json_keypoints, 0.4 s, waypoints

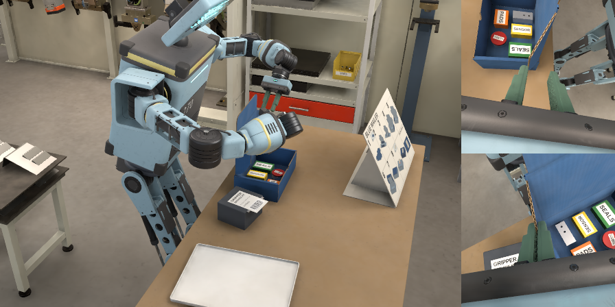R 361 -141 199, -68 23 -70, 33 95 0, 2. L 339 194 204, -14 -69 -71, -98 21 -1, 30. Base. Camera 796 -1691 1148, -27 82 -51, 95 31 0
{"right": {"points": [442.6, -168.8, 282.4, 357.8, -151.1, 198.6, 365.0, -130.3, 198.6]}, "left": {"points": [355.5, 276.3, 289.6, 314.3, 199.0, 203.9, 363.2, 188.5, 204.4]}, "base": [0.0, 0.0, 0.000]}

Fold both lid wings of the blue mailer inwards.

{"right": {"points": [442.1, -168.9, 281.4, 357.4, -151.2, 197.6, 364.4, -130.6, 197.7]}, "left": {"points": [326.9, 231.5, 278.5, 295.6, 146.9, 193.5, 357.6, 146.4, 193.8]}}
